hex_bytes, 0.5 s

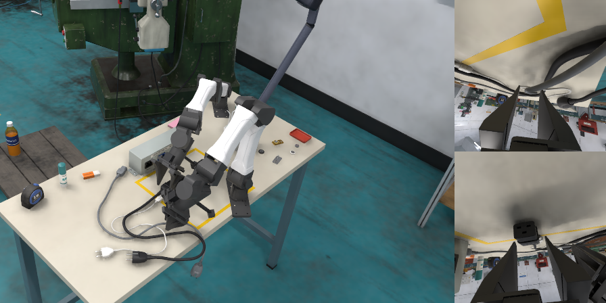R -66 1163 1259, -41 73 -55, 81 1 -59, 54. L -37 1157 1077, -69 72 -7, 16 5 -99, 38. Camera 2039, 8 61 79, 99 -13 0

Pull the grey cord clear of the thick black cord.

8117FF80B8008008004798487FA84B7B27E07B17E5
